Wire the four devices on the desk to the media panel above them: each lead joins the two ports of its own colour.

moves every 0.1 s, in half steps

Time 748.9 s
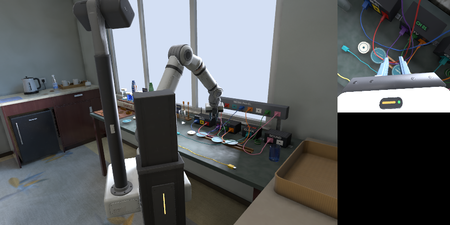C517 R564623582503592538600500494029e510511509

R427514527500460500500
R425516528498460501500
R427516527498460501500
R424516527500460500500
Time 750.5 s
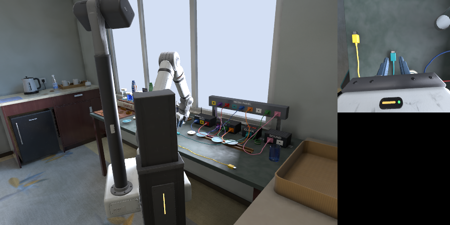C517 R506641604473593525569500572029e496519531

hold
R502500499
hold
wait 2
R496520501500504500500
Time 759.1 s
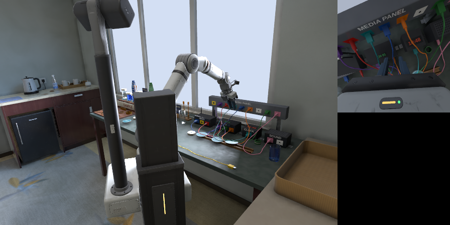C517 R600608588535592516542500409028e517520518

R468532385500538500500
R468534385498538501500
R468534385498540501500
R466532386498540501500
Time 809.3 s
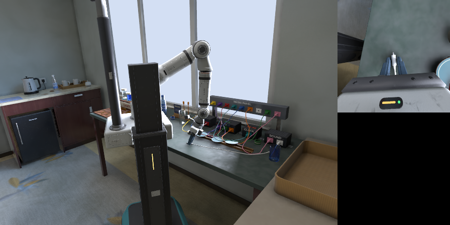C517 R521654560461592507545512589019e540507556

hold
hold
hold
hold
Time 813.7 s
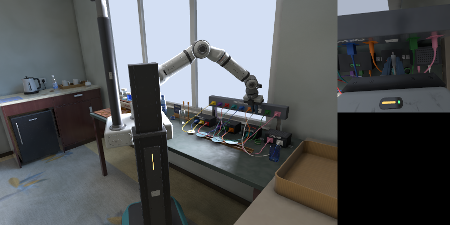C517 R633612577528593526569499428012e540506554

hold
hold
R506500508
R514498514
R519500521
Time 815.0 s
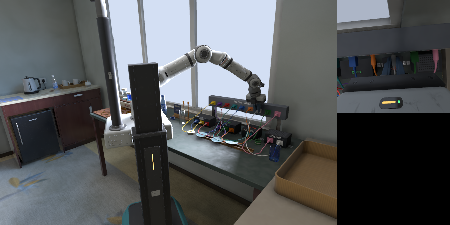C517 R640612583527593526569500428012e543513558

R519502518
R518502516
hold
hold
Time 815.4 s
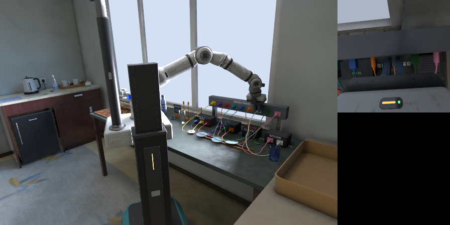C517 R640613584527593526569500428012e544515558

hold
R507500505
R500500500502500496510
R499500498
hold
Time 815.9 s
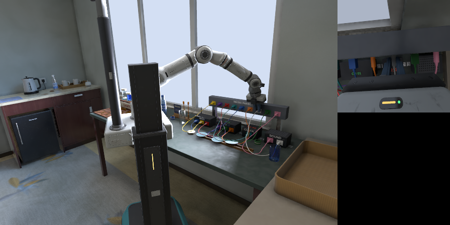C517 R640613584528592526569500428017e543514558

hold
R499494498
R492472493
R486444488502500499500
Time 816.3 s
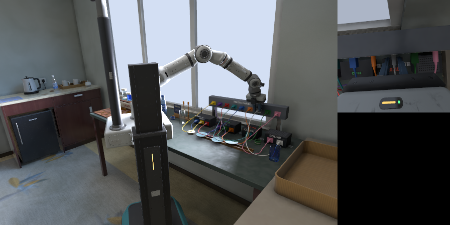C517 R640611584528592527569500428022e542512557

R479412486503500498500
R474396487505500496540
R466388489505500493540
R454398487505500493540
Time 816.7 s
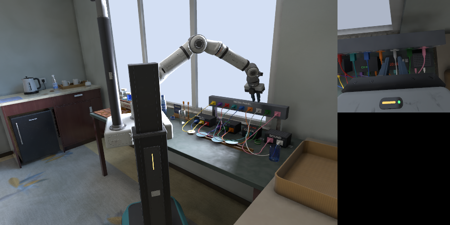C517 R635592581531590529569500428027e534497555

R428426480506500495540
R405458473506500495540
R391476469506500495540
R388480468506500495540
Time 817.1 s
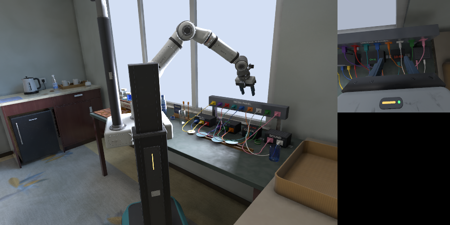C517 R617580576535587533569500428063e518480551

R388482468505500496537
R394484469505500496500
R405484473505498496500
R419488478503498498500
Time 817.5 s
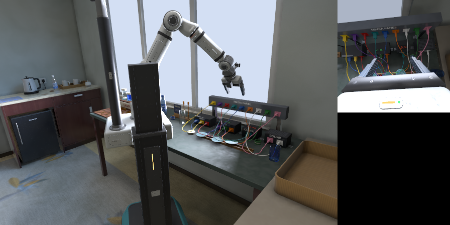C517 R596577570539585536569500428099e501468547

R437490481502500499500
R452494487502500499500
R474496493
hold
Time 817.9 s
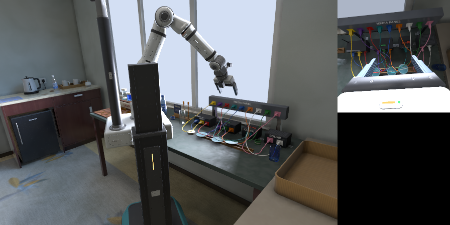C517 R585575568540584538569500428100e493464545

hold
hold
hold
hold
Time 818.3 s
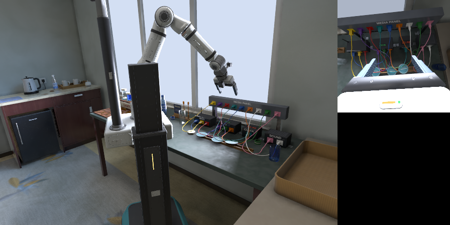C517 R585575567539584538569500428100e493464545

hold
hold
hold
hold
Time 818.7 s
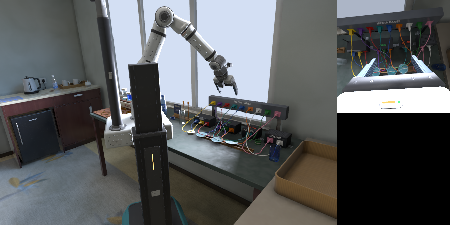C517 R585575568539584538569500428100e493464545

hold
hold
hold
hold
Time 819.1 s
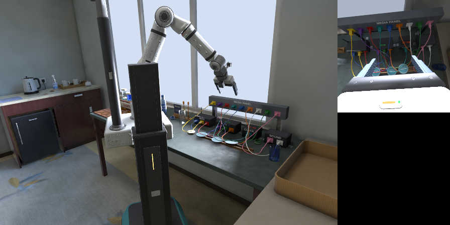C517 R586575568539584538569500428100e493464545

done
